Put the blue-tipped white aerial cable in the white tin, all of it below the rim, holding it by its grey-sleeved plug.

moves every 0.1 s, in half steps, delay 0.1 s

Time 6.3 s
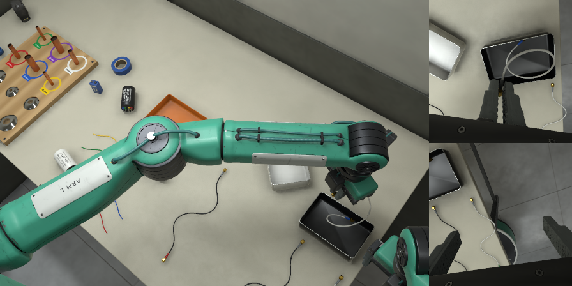C560 R558718291500600500565500424110e548673199 L541733345490599503546507411007e452676345

L502412497500464500500e521464459
L496416500500464500500
L489422507500462500500
L479428511500462500500
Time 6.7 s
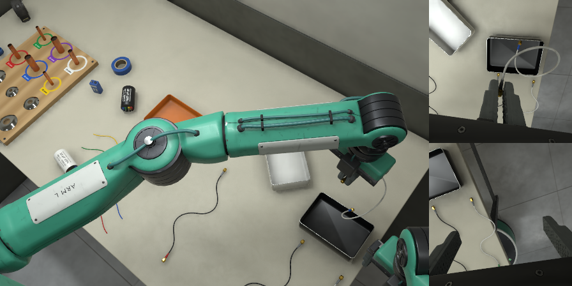C560 R558718291500600500565500424110e548674199 L543712345489599500571508430007e455667338

L467444522500464500500
L459456531500464500500
L450470542500464500500
L442478551500464500500e451486564
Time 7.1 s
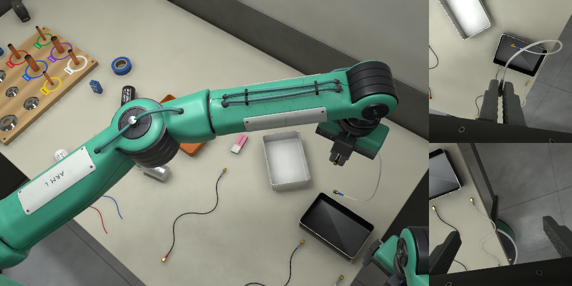C560 R558718291500600500565500424110e548673199 L536700351490599498588508453007e451661344

L437488560500464500500e447492566
L434496565500464500500e443498566
L432500568499464502500e442504560
L431502570499464502500e438504555
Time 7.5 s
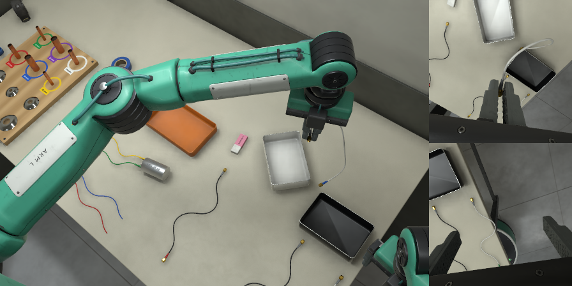C560 R558718291500600500565500424110e548673199 L523699364491600496597508478007e438658360

L437504564500468500500
L444502557500472500500
L454500544500478500500
L465500535500482500500
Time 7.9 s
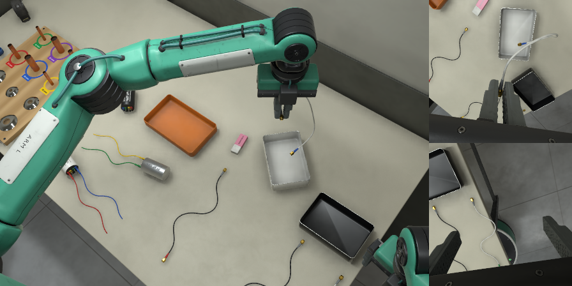C560 R558718291500600500565500424110e548673199 L512700376492599493600508500007e424659372

L473500525500486500500
L480500518500490500500
L489500510
L494498501
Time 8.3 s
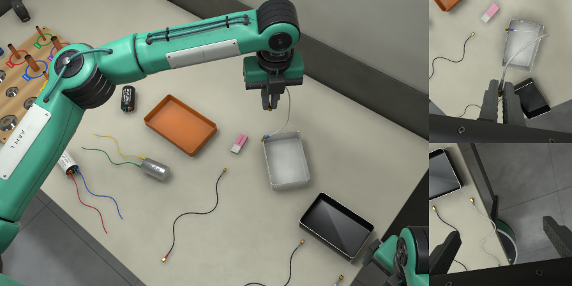C560 R558718291500600500565500424110e548673199 L506700383493599492599508511007e418659376

hold
hold
hold
hold
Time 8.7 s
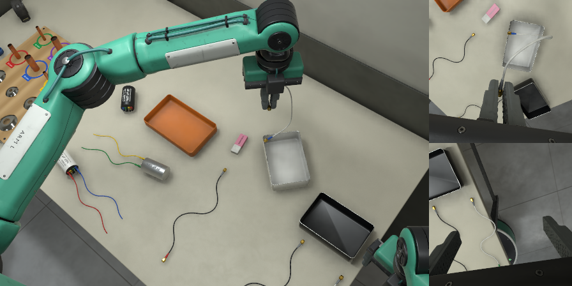C560 R558718291500600500565500424110e548673199 L505700383493599493599508511007e418659376

hold
hold
hold
hold
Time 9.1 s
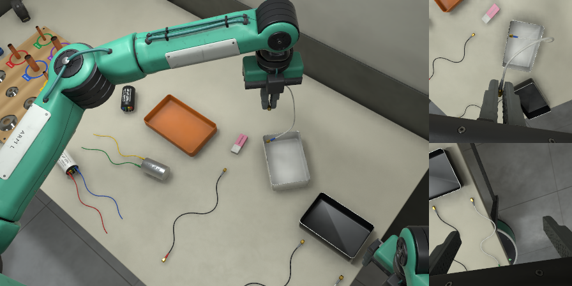C560 R558718291500600500565500424110e548673199 L505700383493599493599508511007e418659376

hold
hold
hold
hold
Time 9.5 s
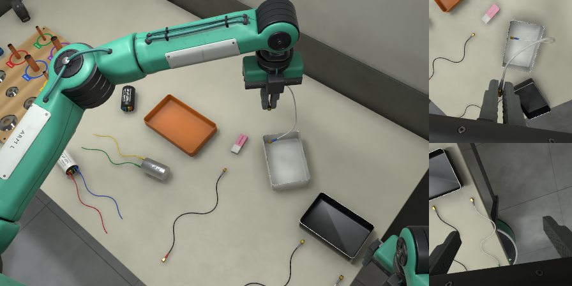C560 R558718291500600500565500424110e548673199 L505700383493599493599508511007e418659376

hold
hold
hold
hold
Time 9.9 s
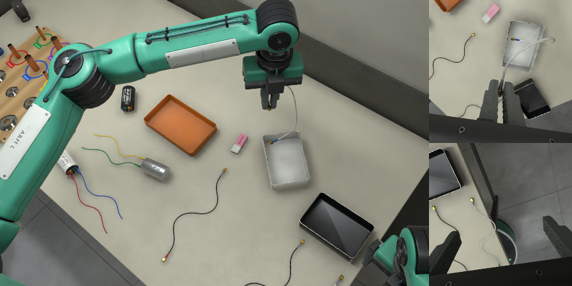C560 R558718291500600500565500424110e548673199 L505700383493599493599508511007e418659376

hold
hold
hold
hold
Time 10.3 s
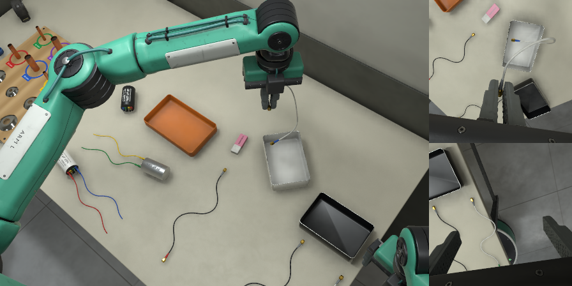C560 R558718291500600500565500424110e548673199 L505700383493599493599508511007e418659376

hold
hold
hold
hold
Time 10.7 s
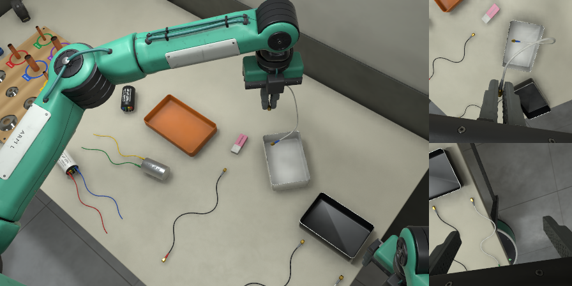C560 R558718291500600500565500424110e548673199 L505700383493599493599508511007e418659376

hold
hold
hold
hold
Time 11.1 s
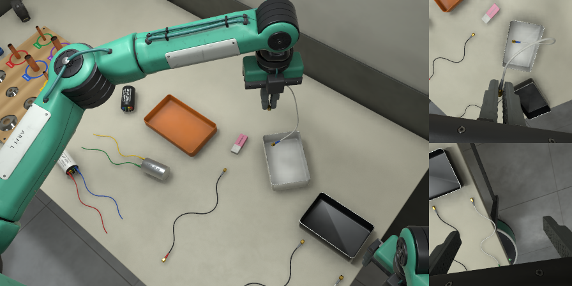C560 R558718291500600500565500424110e548673199 L505700383493599493599508511007e418659376

hold
hold
hold
hold
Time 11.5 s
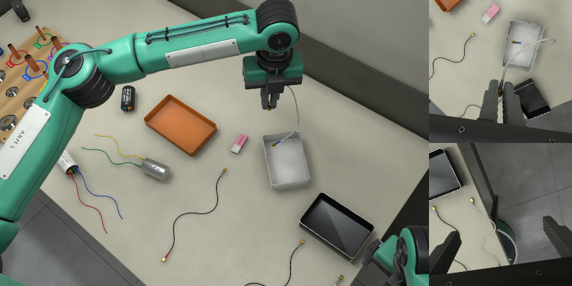C560 R558718291500600500565500424110e548673199 L505700383493599493599508511007e418659376

hold
L500524500
L503552499e509522501
L501574498
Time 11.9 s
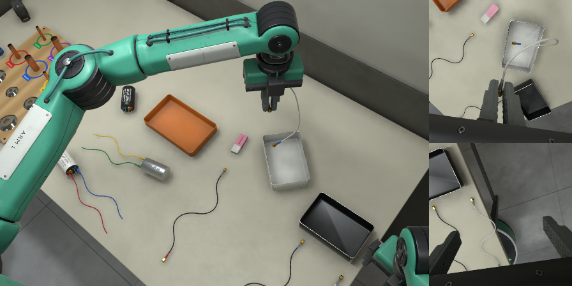C560 R558717291500600500565500424110e548673199 L506702383493599493599508511007e418660376

L498580496
L494582494498496499500
L494576491497490501500
L499564486494478501500e507534500
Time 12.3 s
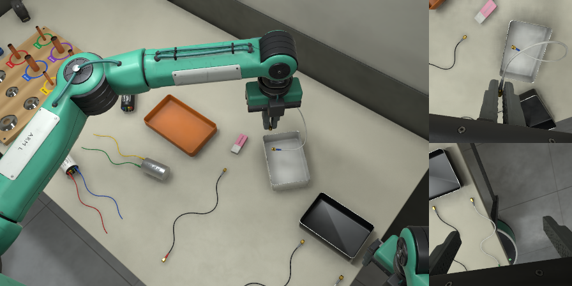C560 R558718291500600500565500424110e548673199 L506719382493599492599508512007e417668379

L505556480492468502500e509532496
L508550479492466502500e515532495
L508552479492466502500
L508550479492464502500
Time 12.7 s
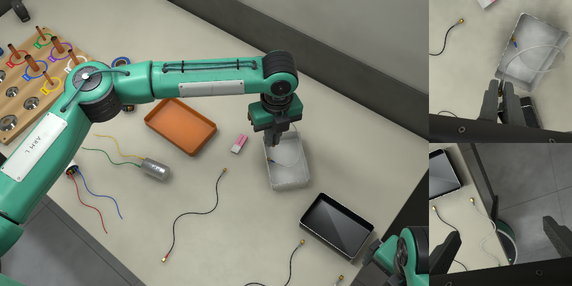C560 R558717291500600500565500424110e548673199 L508734378494599485593511535007e418675379

L509550482492464502500
L513552487492464502500
L515552491492464505500
L519552493492466505500
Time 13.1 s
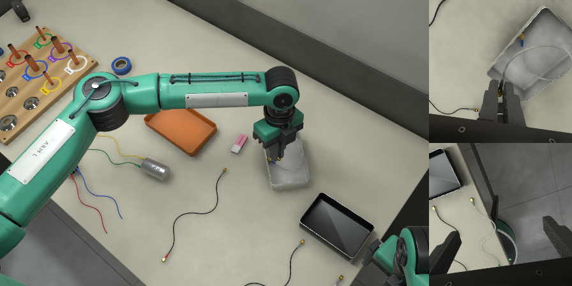C560 R558718291500600500565500424110e548673199 L510746375497597477580516558007e419683378

L519550495492468505500
L514546499492472505500e524528480
L509540501495476504500
L506540499499482502500
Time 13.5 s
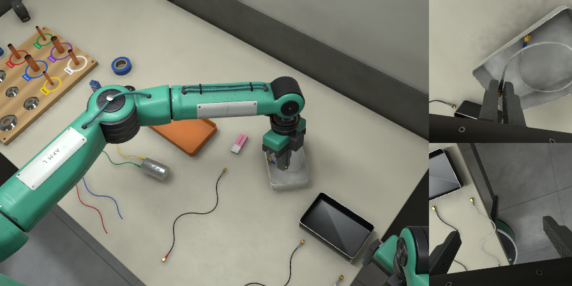C560 R558718291500600500565500424110e548673199 L514756374498596471565523572007e424690375

L501544498500488500500
L500542500500490500500
L500536500499492502500
L498518499
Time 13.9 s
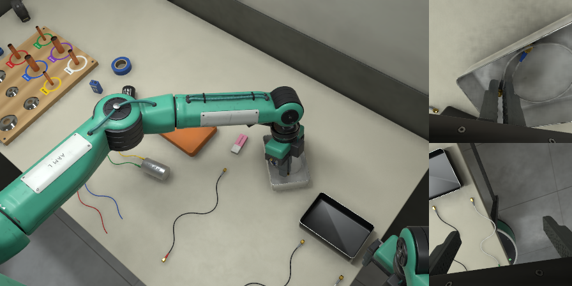C560 R558718291500600500565500424110e548673199 L516767375500595470556525579007e425695373

L497504498502498501500
hold
hold
hold
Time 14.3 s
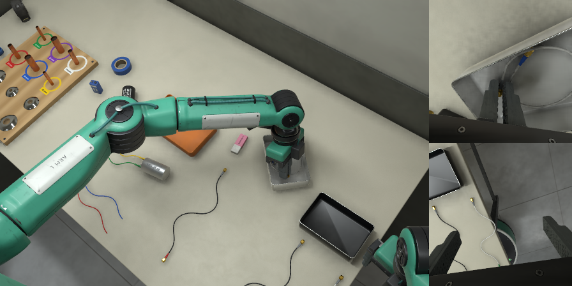C560 R558718291500600500565500424110e548673199 L516768374500596471555525580007e426697372

hold
hold
hold
L498498499500500500511
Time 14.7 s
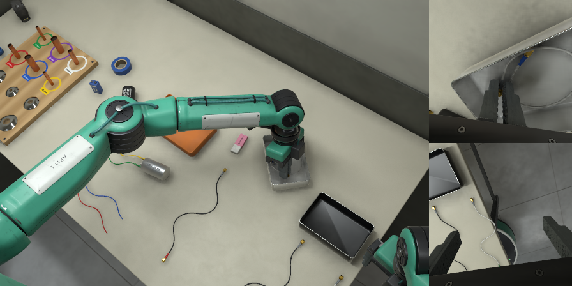C560 R558718291500600500565500424110e548673199 L516768374500596471555525580007e426697372

hold
hold
hold
L496488500
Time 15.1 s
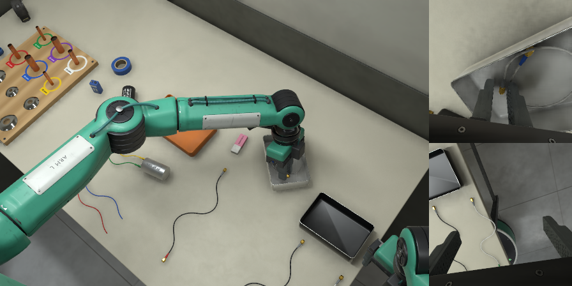C560 R558718291500600500565500424110e548673199 L516768374500596470555525580018e426697372

L496470500
L497448501501500498505
L498428499503500499500e501460506
L497420501507500500525e499450506
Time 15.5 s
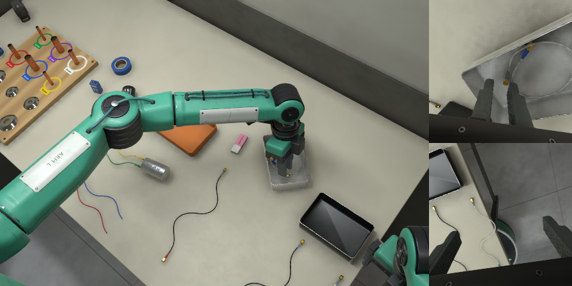C560 R558718291500600500565500424110e548673199 L516761375500596471555524580023e425694374

L498420503516500501500e502448504
L497422505522500499523e500448504
L497422505523500500500e503446499
L497426505523500500518
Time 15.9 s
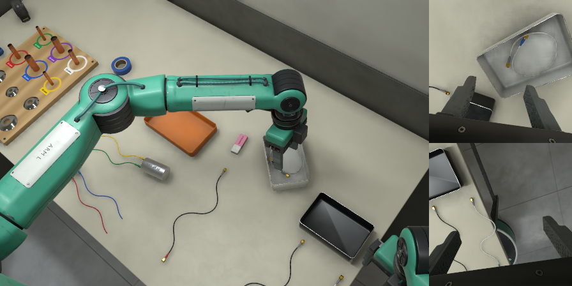C560 R558717291500600500565500424110e548674199 L516743376501599483555514583066e423682376

L498436503521502501500
L498446503516502501507
L498462503512500500500
L497476501507500500500
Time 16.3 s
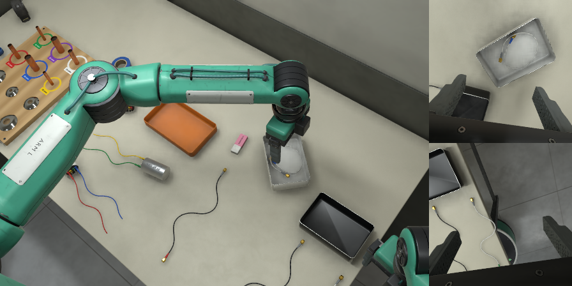C560 R558718291500600500565500424110e548673199 L516732376500600497555503583089e422672376

L497488501
hold
hold
hold
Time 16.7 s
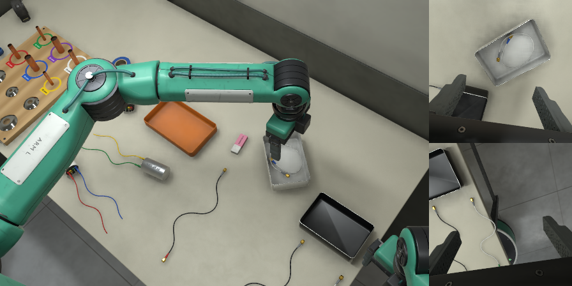C560 R558718291500600500565500424110e548673199 L516729377500600500555500583089e422670375

hold
hold
hold
L497498498
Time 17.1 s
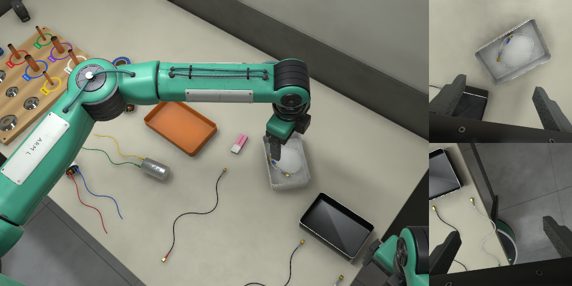C560 R558718291500600500565500424110e548673199 L516729377500600500555500583089e422670375

hold
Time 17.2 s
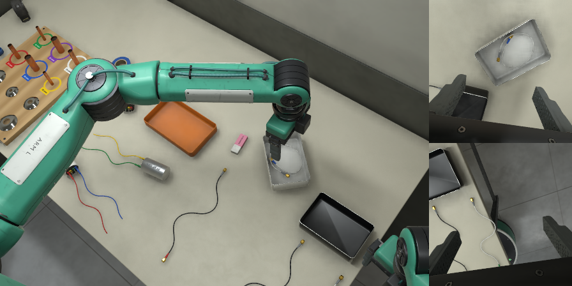C560 R558718291500600500565500424110e548673199 L516729377500600500555500583089e422670375

hold
hold
hold
hold
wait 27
done
